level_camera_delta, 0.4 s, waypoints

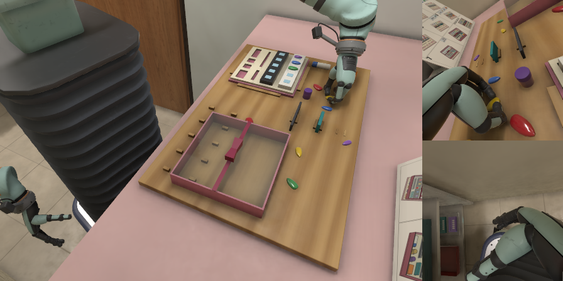R -427 704 312, 88 47 -3, -44 80 -41, 81, tips 13 -10 103, 18 89 104, 3 90 105. L 291 442 537, -18 98 0, 0 0 100, 4, tips 15 -26 90, 15 -48 92, 6 -38 53. Base. Camera 1255, -2 74 67, 100 2 0

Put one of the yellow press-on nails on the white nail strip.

R500500500t500500500i500500500m500500500 L500497501500500500496t501495498i501505497m500500500 B500500500
